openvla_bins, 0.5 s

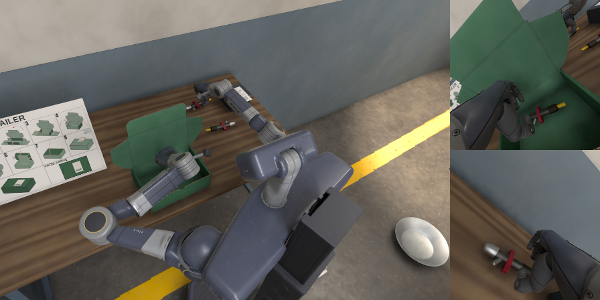R -128 -260 1601, -23 47 85, -52 -80 30, 28, tips 17 17 106, 16 77 107, 6 44 74, -10 40 66, -22 39 59. L -210 59 1206, -20 50 84, 52 78 -34, 16, tips 17 -25 106, 17 -69 107, 6 -44 74, -10 -40 66, -21 -39 59. Base. Camera 1085, 9 -65 -75

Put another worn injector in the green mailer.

122 148 148 128 128 128 74 128 128 128 128 128 128 128 128 128 128 128 128 128 128 128 128 128 128 128 128 128 44 128 128 128 128 128 128 128 128 128 128 128 128 128 128 128 128 128 128
